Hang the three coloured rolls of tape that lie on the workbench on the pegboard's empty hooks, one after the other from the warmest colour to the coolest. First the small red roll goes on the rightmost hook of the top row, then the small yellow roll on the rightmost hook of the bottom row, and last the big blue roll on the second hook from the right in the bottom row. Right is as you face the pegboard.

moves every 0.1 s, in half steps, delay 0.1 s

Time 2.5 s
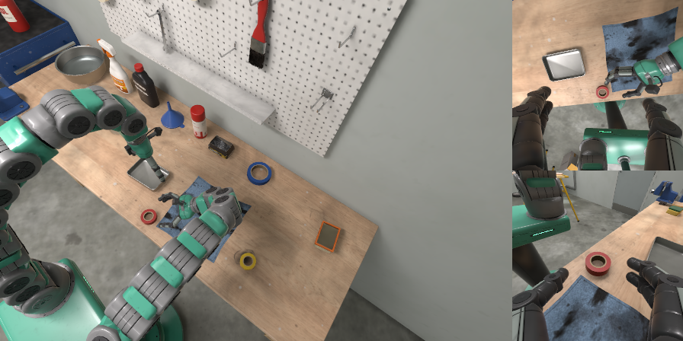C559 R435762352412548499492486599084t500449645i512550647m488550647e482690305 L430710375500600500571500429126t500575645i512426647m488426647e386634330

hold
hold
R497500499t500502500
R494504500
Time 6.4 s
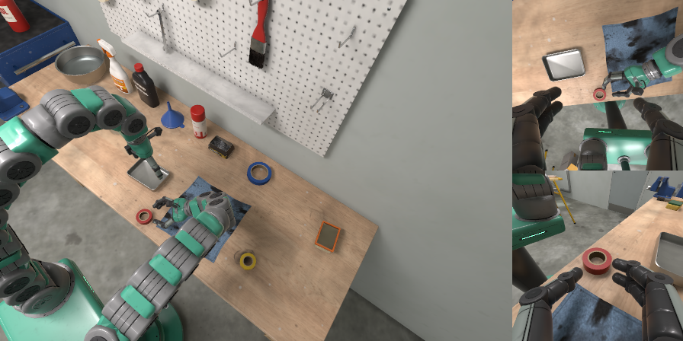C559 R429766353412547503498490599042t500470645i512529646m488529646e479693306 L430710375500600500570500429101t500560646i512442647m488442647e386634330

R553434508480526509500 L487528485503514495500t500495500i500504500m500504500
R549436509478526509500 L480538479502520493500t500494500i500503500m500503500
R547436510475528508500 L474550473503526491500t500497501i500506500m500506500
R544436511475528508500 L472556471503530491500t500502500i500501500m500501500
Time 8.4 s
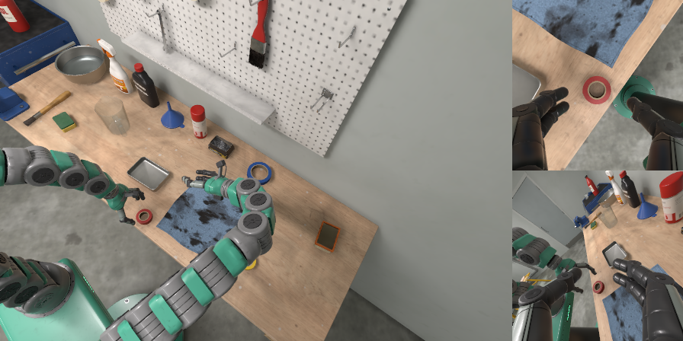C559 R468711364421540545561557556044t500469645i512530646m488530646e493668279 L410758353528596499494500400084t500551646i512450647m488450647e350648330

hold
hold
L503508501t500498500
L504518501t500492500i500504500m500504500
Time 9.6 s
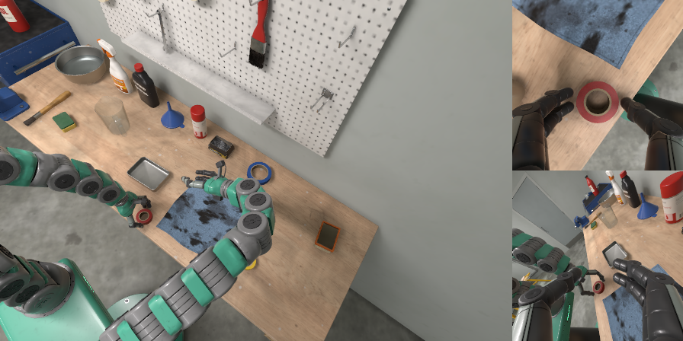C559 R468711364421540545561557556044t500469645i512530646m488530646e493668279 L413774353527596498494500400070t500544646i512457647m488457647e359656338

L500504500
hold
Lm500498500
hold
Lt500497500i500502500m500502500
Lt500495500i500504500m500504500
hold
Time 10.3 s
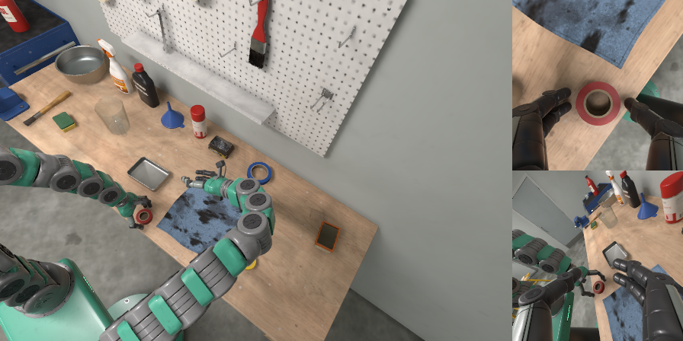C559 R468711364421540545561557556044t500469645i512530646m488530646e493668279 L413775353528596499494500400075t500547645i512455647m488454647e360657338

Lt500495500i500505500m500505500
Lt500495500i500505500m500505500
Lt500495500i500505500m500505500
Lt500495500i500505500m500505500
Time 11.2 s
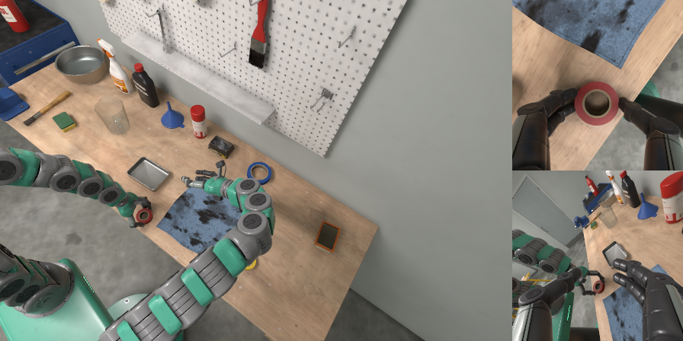C559 R468711364421540545561557556044t500469645i512530646m488530646e493668279 L413775353527596499494500400057t500537646i512464647m488463647e360657338

Lt500485497i500508498m500508498
Lt500485497i500509498m500509498
Lt500485497i500511498m500511498
L500492500
L498482501m500511499
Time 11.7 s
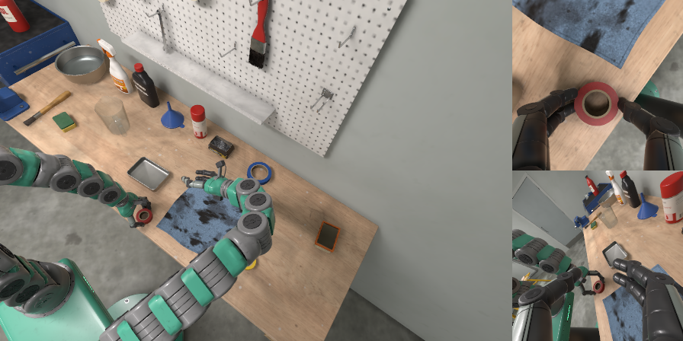C559 R468711364421540545561557556044t500469645i512530646m488530646e493668279 L413775353527596499494500400054t500535645i512465646m488463646e360657338

L501466502503500497500
L504452505506502494500e467478477
L514436510511504490500e462474468
L524426515518506485500e463472459
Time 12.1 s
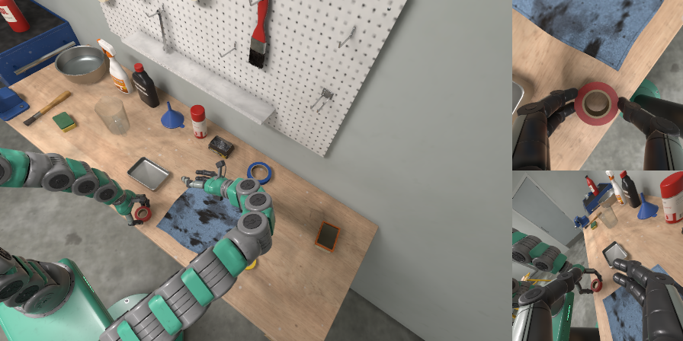C559 R468711364421540545561557556044t500469645i512530646m488530646e493668279 L413768354530596501494503400054t500535645i512465646m488463646e356654334

L536422520523508480500
L543426522526508477500
L546432525528508476500
L545438523528510476500
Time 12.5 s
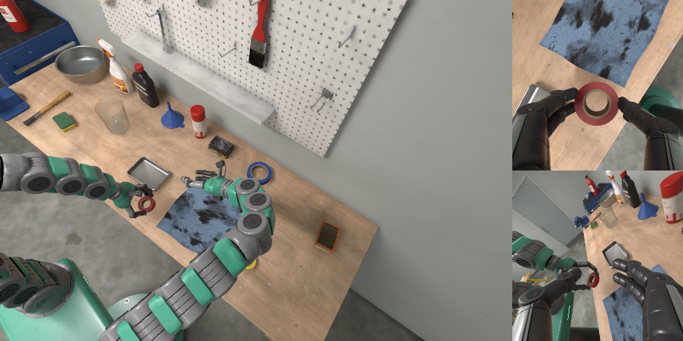C559 R468711364421540545561557556044t500469645i512530646m488530646e493668279 L421752358542590514490520402054t500535645i512465646m488463646e349648326

L548442524527510474500
L545444523529510473500
L546444525529510473500
L548446524529510473500
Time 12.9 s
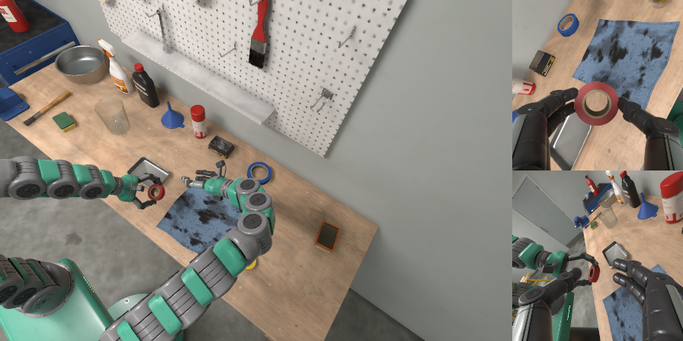C559 R468711364421540545561557556044t500469645i512530646m488530646e493668279 L431739363558576528489542410054t500535645i512465646m488463646e346647321

L548446524529508473500
L549444526530508475500
L544446525526508477500
L539454523523508480500
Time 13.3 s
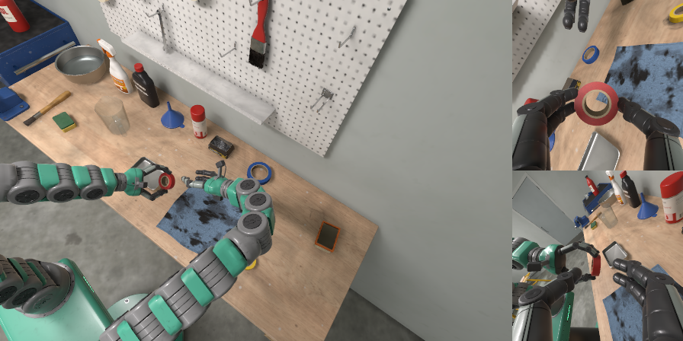C559 R468711364421540545561557556044t500469645i512530646m488530646e493668279 L442727369572558538492561421054t500535645i512465646m488463646e347647320

L529468518516506484500
L521478512511502488500
hold
hold
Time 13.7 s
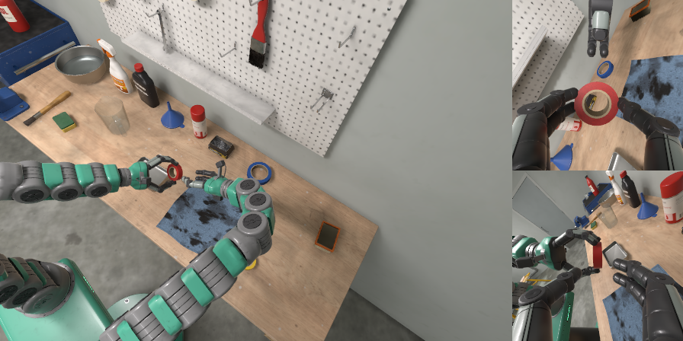C559 R468711364421540545561557556044t500469645i512530646m488530646e493668279 L449719373580545541496571430054t500535645i512465646m488463646e349648322

hold
R493502504 L500500500
R486506509
R478512516
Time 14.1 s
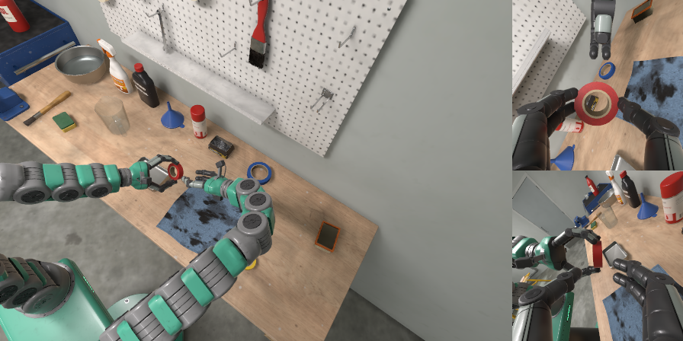C559 R467711364421540545561557556044t500469645i512530646m488530646e493668279 L449718373580543541497572430054t500535645i512465646m488463646e349649322

R471514520
R469514521500502500500
R472514518
R475512514
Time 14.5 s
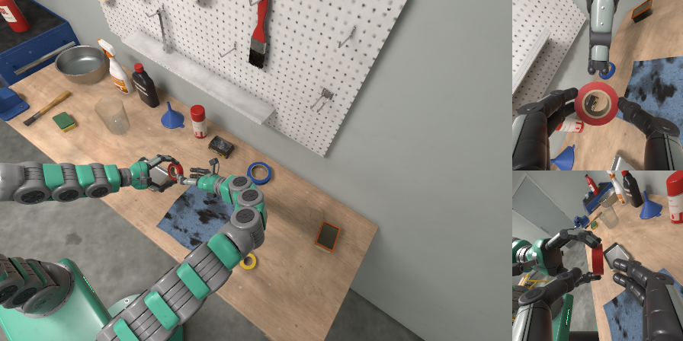C559 R462714368421540546561557556044t500469645i512530646m488530646e489669282 L449718373580543541497572430054t500535645i512465646m488463646e349648322

R480510511
R487508506
R491506505
hold
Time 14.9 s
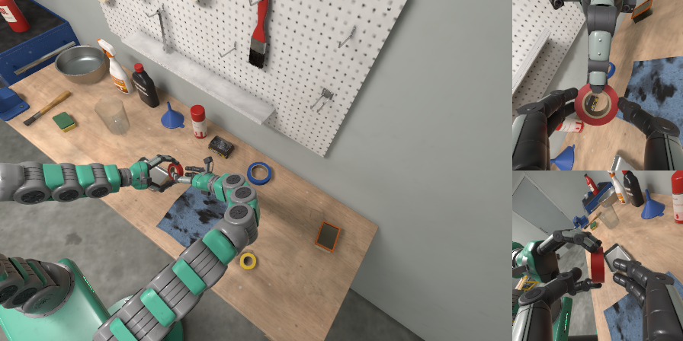C559 R457716371421540546561557555044t500469645i512530646m488530646e487669284 L449718373580543541497572430054t500535645i512465646m488463646e349648322

hold
hold
Rt500504500i500496500m500495500
hold
Rt500504500i500496500
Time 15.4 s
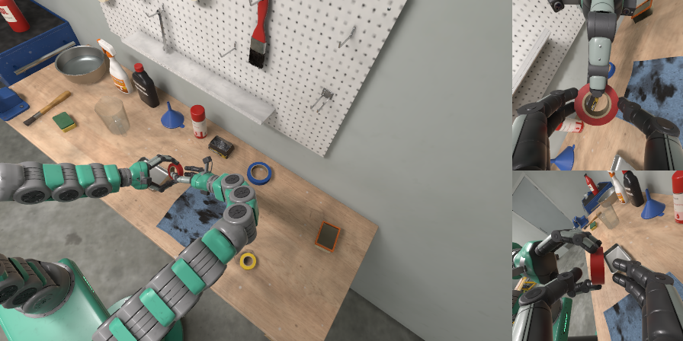C559 R457716371421540546561557555041t500470645i512528646m488528646e487669284 L449718373580543541497572430054t500535645i512465646m488463646e349649322

Rt500504500i500496500m500495500
Rt500504500i500496500m500495500
Rt500504500i500496500
Rt500504500i500496500m500495500
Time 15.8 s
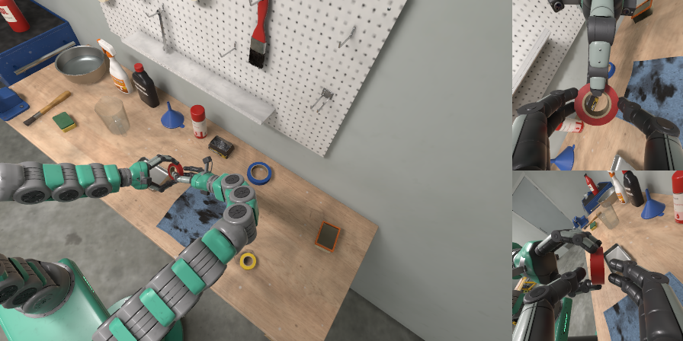C559 R457716371421540546561557555031t500475645i512524646m488522646e487669284 L449718373580543541497572430054t500535645i512465646m488463646e349649322

Rt500504500i500496500m500495500
Rt500504500i500496500m500495500
Rt500504500i500496500m500495500
Rt500504500i500496500m500495500
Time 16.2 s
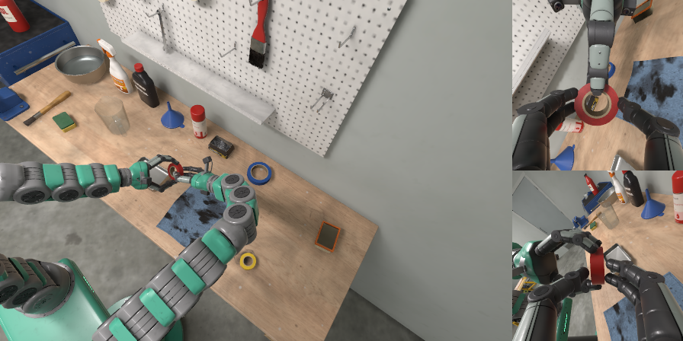C559 R457716371421540546561557555022t500479645i512520646m488518646e487669284 L449718373580543541497572430054t500535645i512465646m488463646e349649322

Rt500504500i500496500m500498500
Rt500504501i500496501m500501500
Rt500499500i500496500
Rt500502499i500499499m500496499
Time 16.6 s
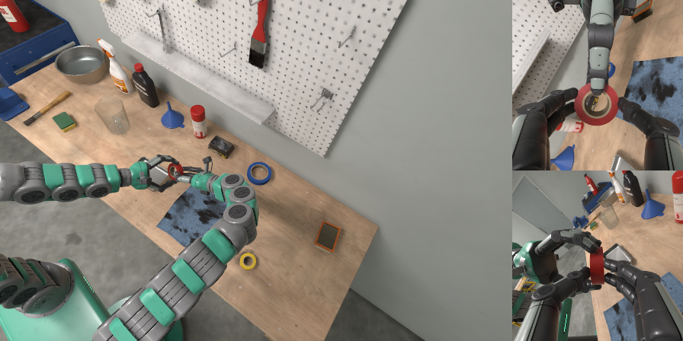C559 R457716371421540546561557555017t500483646i512516647m488517647e487669284 L449718373580543541497572430054t500535645i512465646m488463646e349649322

Rt500507497i500495498m500492498
Rt500513495i500492496m500489496
Rt500513495i500491497
Ri500491497m500489496
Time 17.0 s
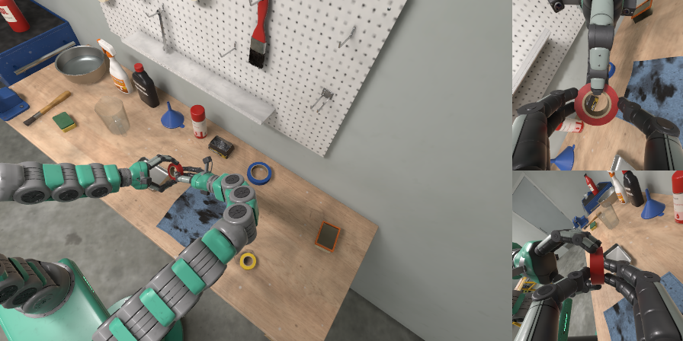C559 R457716371421540546561557555014t500484645i512515646m488515647e487669284 L449718373580543541497572430054t500535645i512465646m488463646e349649322

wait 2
Lt500493499i500505499m500506499
Lt500499500i500501500m500501500
Lt500501500i500499500m500499500
Lt500502500i500498500m500498500
Lt500502500i500498500m500498500
Lt500502500i500497500m500497500
Lt500509500i500492500m500492500
Lt500514500i500487500m500487500
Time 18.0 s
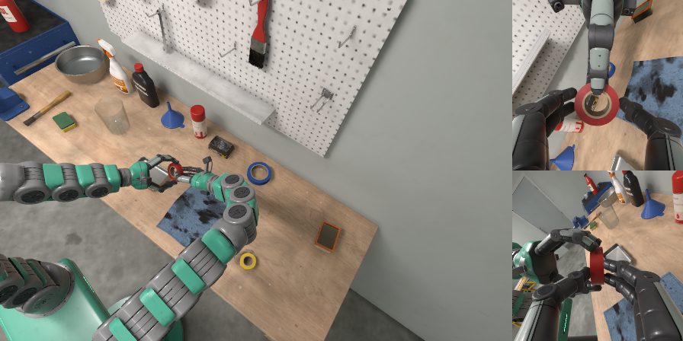C559 R457716371421540546561557555014t500484645i512515646m488515646e487669284 L449718373580543541497572430060t500538645i512463646m488461646e349649322

Lt500514500i500486500m500487500
Lm500492500
hold
hold
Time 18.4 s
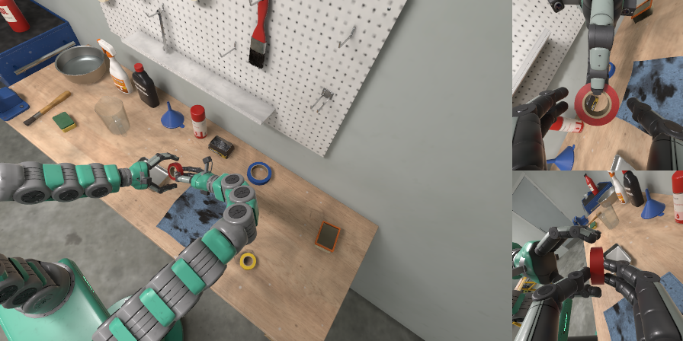C559 R457716371421540546561557555014t500484645i512515646m488515646e487669284 L449718373580543541497572430087t500552645i512449647m488448647e349649322

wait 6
R507496496
R514492491
R525486486499500498500
R535480480501502496500
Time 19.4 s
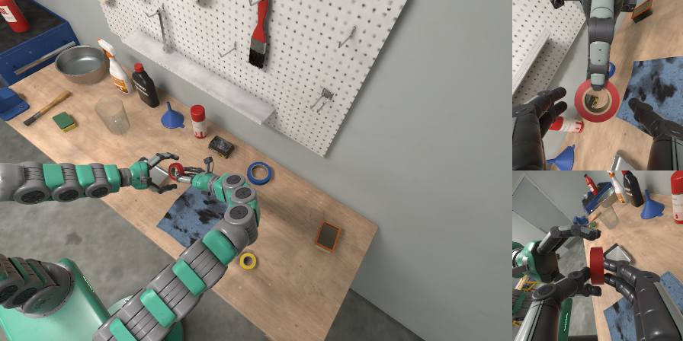C559 R458715370421540546561557555014t500484645i512515646m488515646e487669284 L449718373580543541497572430089t500554645i512447647m488447647e349649322

R547472476504504492500
R551462475506506485500
R551454477508510479500
R550446479510512472500
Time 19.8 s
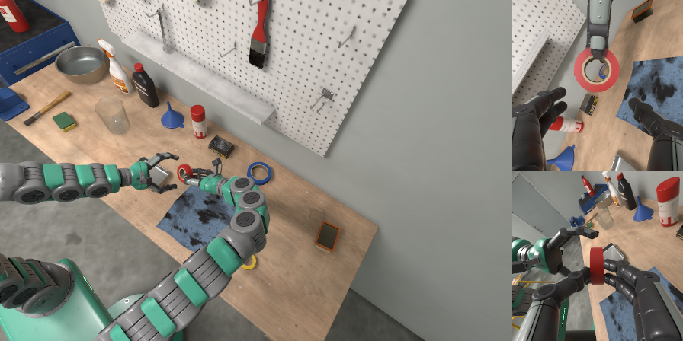C559 R467710365425544549566551555014t500484645i512515646m488515646e490664278 L449718373580543541497572430089t500554645i512447647m488447647e349649322

R549440484511514469500
R549436490513516468500
R546436493514516466500
R542432494514516466500
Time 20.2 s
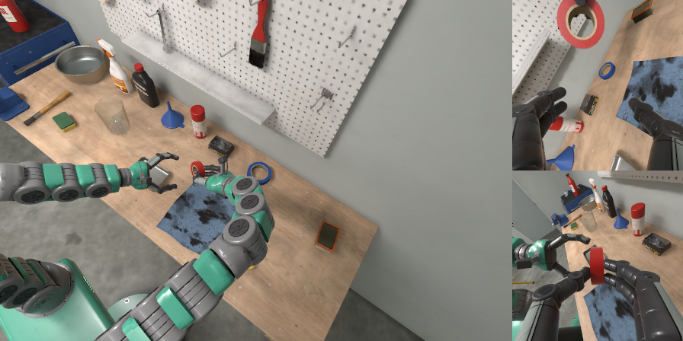C559 R479698362441554560581531550014t500484645i512515646m488515646e485653268 L449718373580543541497572430089t500554645i512447647m488447647e349649322

R543430496515518468500
R543432496515518468500
R541432497515518468500
R540428499515518468500
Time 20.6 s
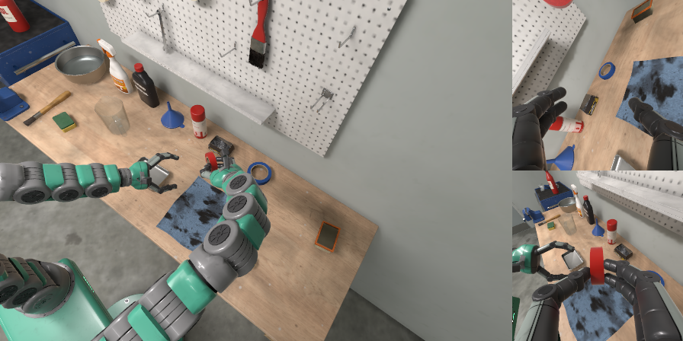C559 R489683361463559572591505542014t500484645i512515646m488515646e477643260 L449718373580543541497572430089t500554645i512447647m488447647e349649322

R538430500513518468500
R540432501515520468500
R539436502515518468500
R539434502515518468500
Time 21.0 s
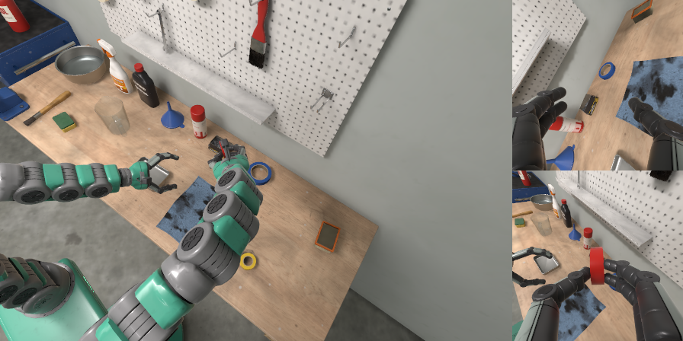C559 R498668362487557581593479529014t500484645i512515646m488515646e469636255 L449718373580543541497572430089t500554645i512447647m488447647e349648322

R537434503515518468500
R537434504514518466500
R537438504512518467500
R539440504512518467500
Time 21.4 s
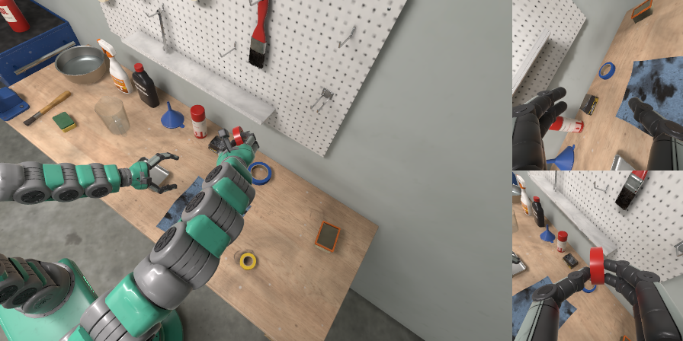C559 R507653362511549587588455515014t500484645i512515646m488515646e461631253 L449718373580543541497572430089t500554645i512447647m488447647e349648322

R536442507514518466500
R536442507514518466500i500490496m500490497
R536442507514518466500
R534442508514516466500
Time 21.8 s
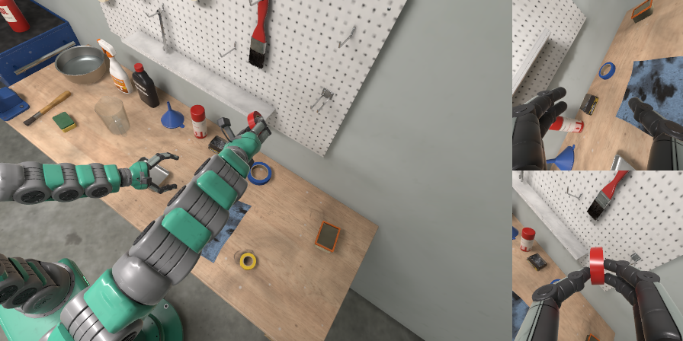C559 R516639363532536588575434499014t500484645i512515646m488515647e455629254 L449718373580543541497572430089t500554645i512447647m488447647e349648322

R534444508514516466500
R534444508513516464500
R534448508513516464500
R535450510513514464500
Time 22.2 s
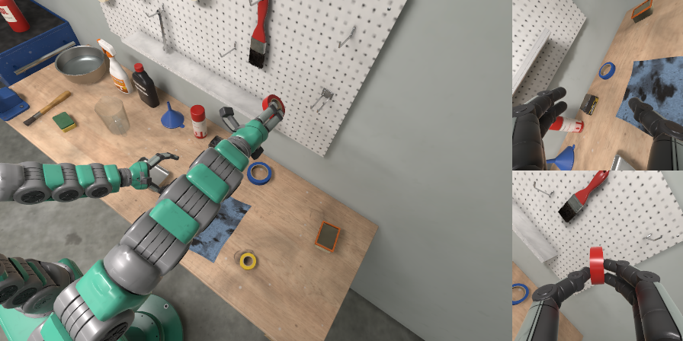C559 R524627365549518586556418485014t500484645i512515646m488515647e451630258 L449718373580543541497572430089t500554645i512447647m488447647e349648322

R535452510513514464500
R533452510513514464500
R533456512513514464500
R534460514513512464500
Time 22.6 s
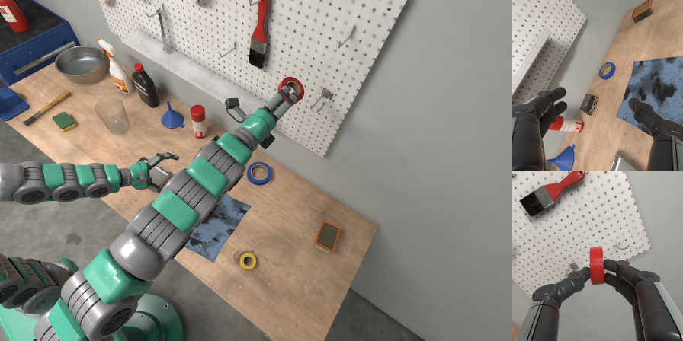C559 R530617366558499582534410475014t500484645i512515646m488515647e451633263 L449718373580543541497572430089t500554645i512447647m488447647e349648322

R537462515513512464500 L500500500500502500500
R537462515513512464500
R535462518515512461500
R536468520515510463500
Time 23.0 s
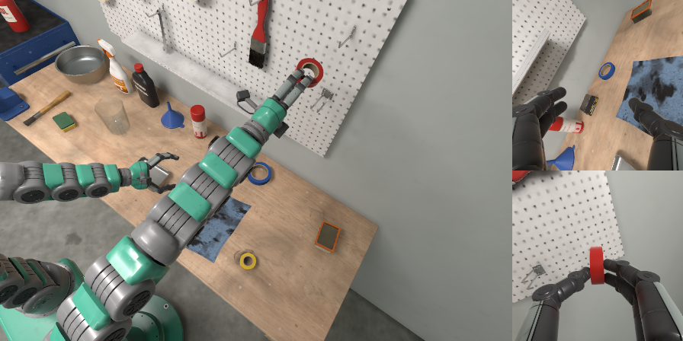C559 R539605369561474575504407464014t500484645i512515646m488515647e457638269 L449718373580543541497572430089t500554645i512447647m488447647e349649322

R537476523513508464500
R537476523513508464500
R532484527512508467500
R527488523511506471500
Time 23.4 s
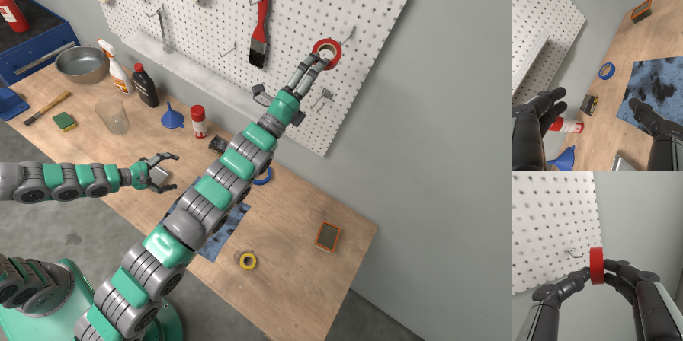C559 R546597373556452567478413456014t500484645i512515646m488515647e469646278 L449718373580543541497572430089t500554645i512447647m488447647e349649322

R521496518510504478500
R514496510508502485500
R509506510
hold
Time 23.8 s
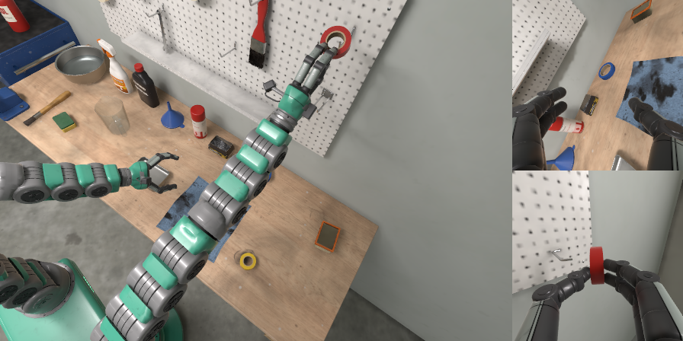C559 R550594377550439562463420452014t500484645i512515646m488515647e477655286 L449718373580543541497572430089t500554645i512447647m488447647e349649322

hold
hold
R503500503
R505502509
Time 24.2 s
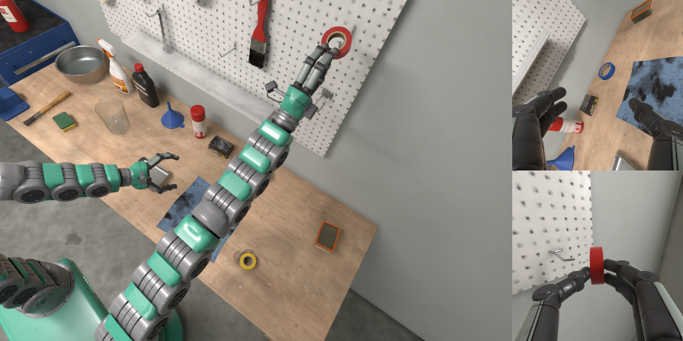C559 R551595377549439562462421452014t500484645i512515646m488515647e478656287 L449718373580543541497572430089t500554645i512447647m488447647e348649322

R510506518
R512510523
R514518525499502498500
R514520523
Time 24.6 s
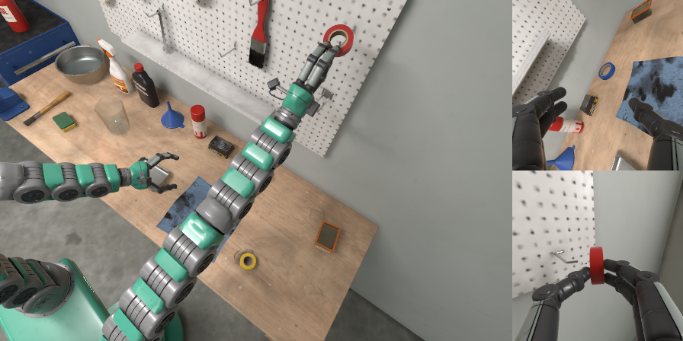C559 R552596380549439562462421452014t500484645i512515646m488515647e481660291 L449718373580543541497572430089t500554645i512447647m488447647e348649322

R512516517502500499500
R509518516504500499500
R509518514503500497500
R509516514503500497500
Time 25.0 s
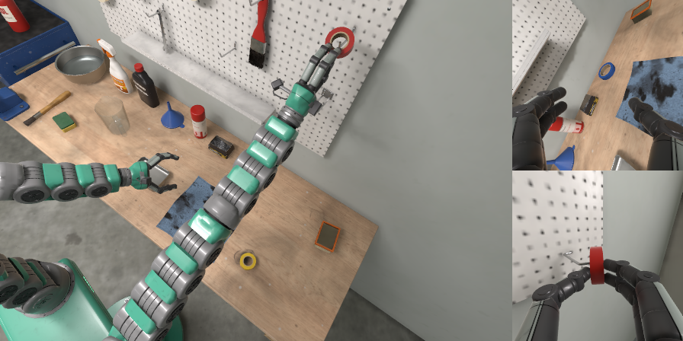C559 R555600384549438561461422451014t500484645i512515646m488515647e484666296 L449718373580543541497572430089t500554645i512447647m488447647e348649322

R508512510503500497500
R506512511503500497500
R507514508503500497500
R507516508503500497500
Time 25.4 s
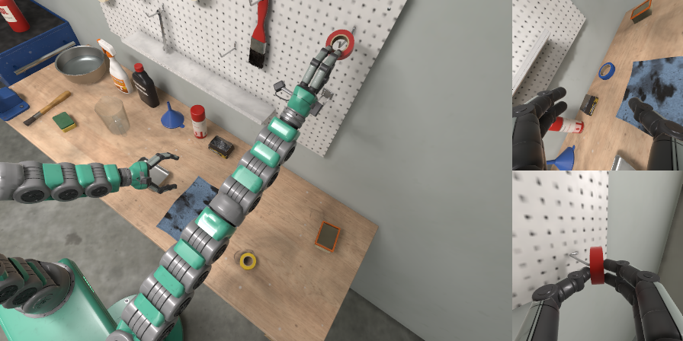C559 R557603387548436560459423450014t500484645i512515646m488515647e488672299 L449718373580543541497572430089t500554645i512447647m488447647e348649322

R506514506505500496500
R504512507
R502506506504500499500
R501502504
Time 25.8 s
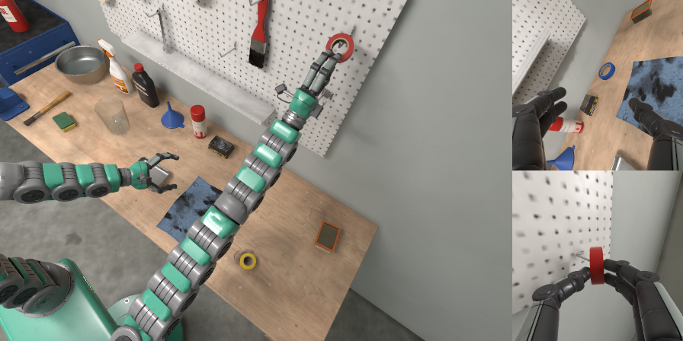C559 R558606388547433558458426448014t500484645i512515646m488515647e490677302 L449718373580543541497572430089t500554645i512447647m488447647e348649322

R501504502501500497500
hold
R503502501
hold
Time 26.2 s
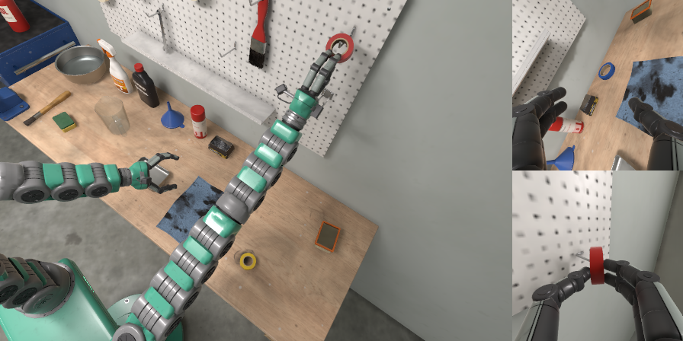C559 R558606389546432557457427447014t500484645i512515646m488515647e491679303 L449718373580543541497572430089t500554645i512447647m488447647e348649322

hold
Rt500509497i500493498m500492497
Rt500503499i500498499m500497499
Rt500499500i500501500m500501500
Rt500499500i500501500
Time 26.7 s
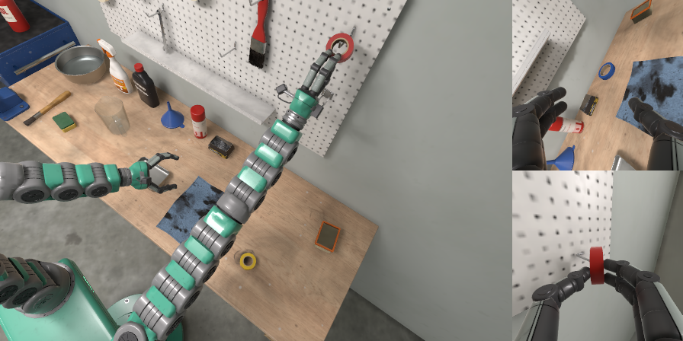C559 R558606389546432557457427447015t500483645i512515646m488515647e491680303 L449718373580543541497572430089t500554645i512447647m488447647e348649322

Rt500498500i500502500m500502500
Rt500498500i500502500m500502500
Rt500494500i500506500m500507500
Rt500489500i500511500m500512500
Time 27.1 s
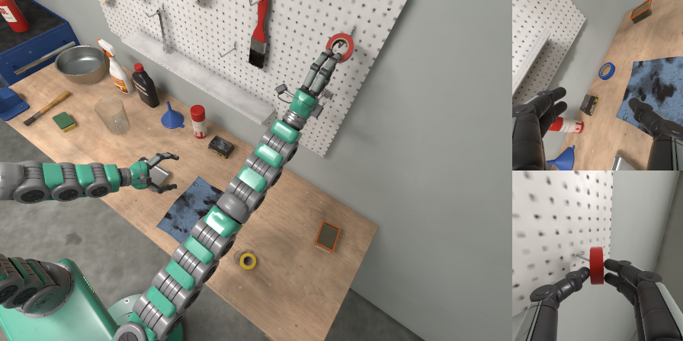C559 R558606389546432557457427447019t500481645i512517646m488517647e491680303 L449718373580543541497572430089t500554645i512447647m488447647e348649322

Rt500485500i500516500m500516499
Rt500482500i500519500m500518499
Rt500482500i500520500m500519500
Rt500483500i500517500m500517500
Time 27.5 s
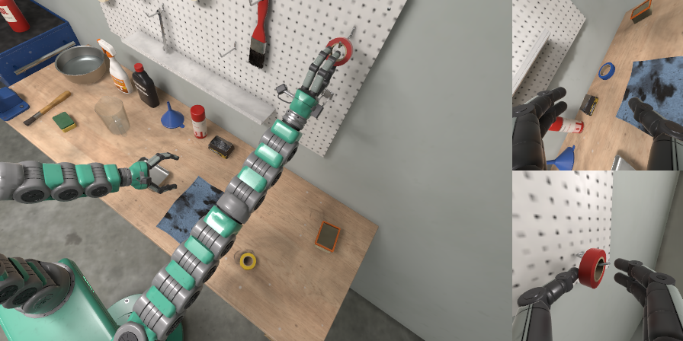C559 R558606389546432557457427447054t500463646i512535647m488534647e491680303 L449718373580543541497572430089t500554645i512447647m488447647e348649322

Rm500512500
Ri500506500
hold
hold
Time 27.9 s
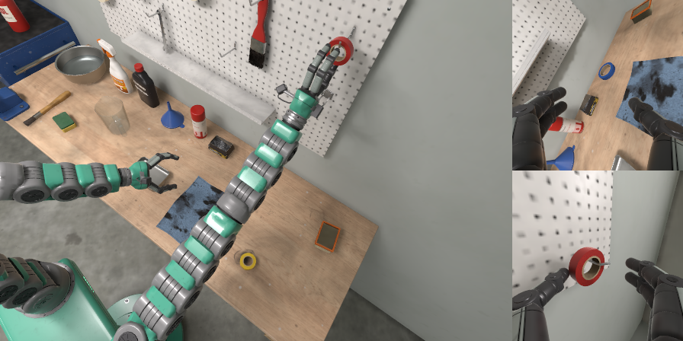C559 R558606389546432557457427447081t500450646i512548647m488548647e491680303 L449718373580543541497572430089t500554645i512447647m488447647e348649322

Rt500501500
hold
hold
R496510495499500503500t500499500i500501500m500501500
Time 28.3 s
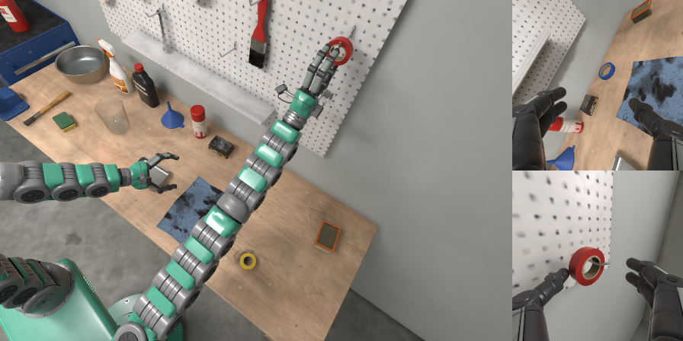C559 R558606389546432557457427447082t500450646i512549647m488549647e491680303 L449718373580543541497572430089t500554645i512447647m488447647e348649322

R490520489
R485526482497498505500
R485532480494498508500i500501500
R484534472491498511500
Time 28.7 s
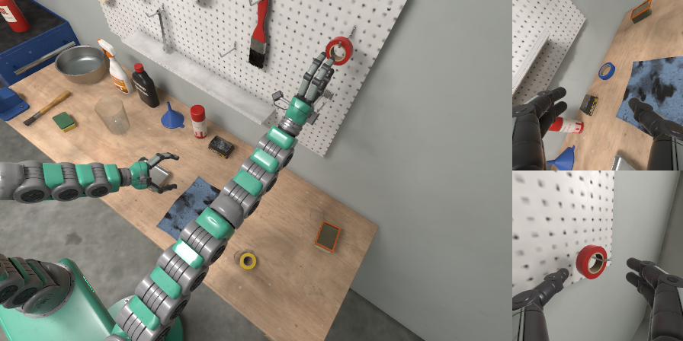C559 R556611386547433558459425447083t500449646i512549647m488549647e486672298 L449718373580544541497572430089t500554645i512447647m488447647e348649323

R483546468487496517500
R482552464483496525500
R482554464480496530500
R484558463478496530500
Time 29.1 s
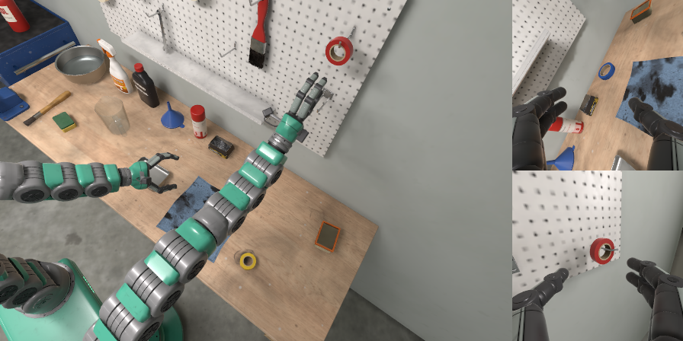C559 R552622379553446565471416454083t500449646i512550647m488550647e476660287 L449718373580543541497572430089t500554645i512447647m488447647e348649323

R486560463477496533500
R485560461475496533500
R487564462475496533500
R486564458475496532500
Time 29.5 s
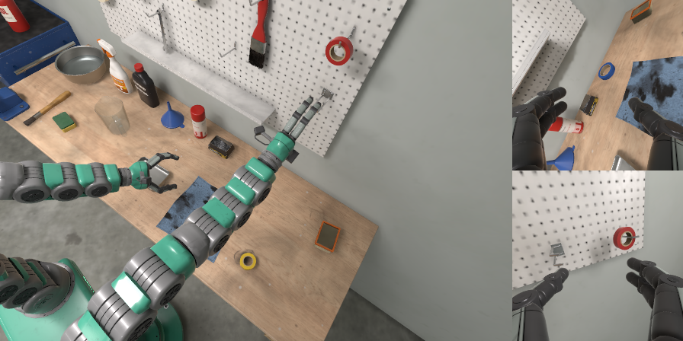C559 R549636371561470574493406468084t500449646i512550647m488550647e467650274 L449718373580543541497572430089t500554645i512447647m488447647e348649323

R486570458475498532500
R484568457475498532500
R486570458475498533500
R486574458475498533500
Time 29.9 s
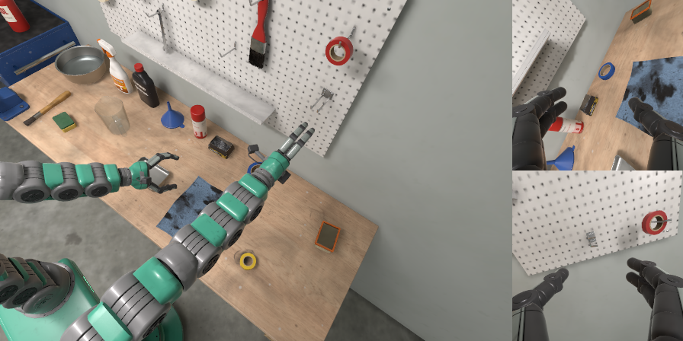C559 R546652362563497578515402484084t500449646i512550647m488550647e463643261 L449718373580543541497572430089t500554645i512447647m488447647e348649323

R485574454475500532500
R482574453475500532500
R484578453475502533500
R482582453475502533500
